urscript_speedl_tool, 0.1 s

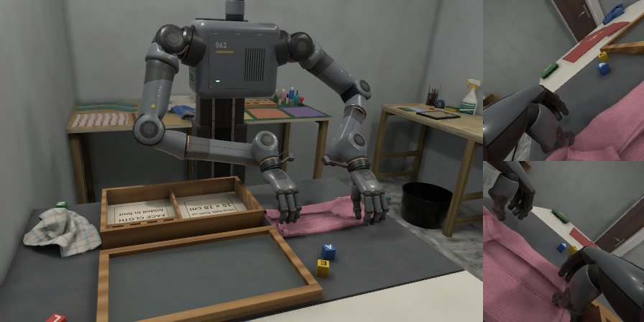R 151 506 905, 8 98 -21, 36 -22 -90, 31, tips 17 23 123, 26 70 124, 6 70 125, -15 70 121. L 368 502 904, 4 98 -20, -26 20 94, 32, tips 17 -23 123, 26 -71 125, 6 -71 125, -15 -71 121. Base. Camera 541, 1 36 93, 100 -4 0

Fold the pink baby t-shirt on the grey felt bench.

speedl(in_tool([0.006, -0.008, -0.081, 0.26, 0.08, -0.44]), a=5) # right
rq_move(173) # right
set_thumb([0.000, 0.000, 0.000]) # right
set_index([0.000, 0.000, 0.000]) # right
set_middle([0.000, 0.000, 0.000]) # right
set_ring([0.000, 0.000, 0.000]) # right
speedl(in_tool([0.036, -0.035, -0.073, -0.15, 0.12, 0.61]), a=5) # left
rq_move(170) # left
set_thumb([0.000, 0.000, 0.000]) # left
set_index([0.000, 0.000, 0.000]) # left
set_middle([0.000, 0.000, 0.000]) # left
set_ring([0.000, 0.000, 0.000]) # left
set_base([0.000, 0.000, 0.00])
